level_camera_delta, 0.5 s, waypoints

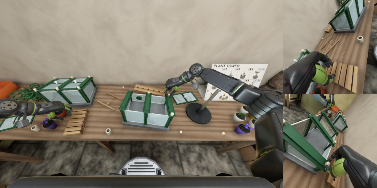R 192 492 431, -2 100 0, -99 -2 14, 4, tips 16 33 124, 16 59 126, 6 45 63, -10 43 56, -22 41 51. L -450 508 268, 0 100 0, -65 0 -76, 29, tips 15 -25 124, 24 -69 126, 6 -69 125, -10 -40 66, -21 -39 60. Base. Head 0 49. Camera 650, 0 75 66, 100 0 0

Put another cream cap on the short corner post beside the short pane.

R500500500500500500510t499492500i499508500m500500502r500498504l501500501 L500500500500500500499t500500500m500500500r500501500l500500500 B500500500
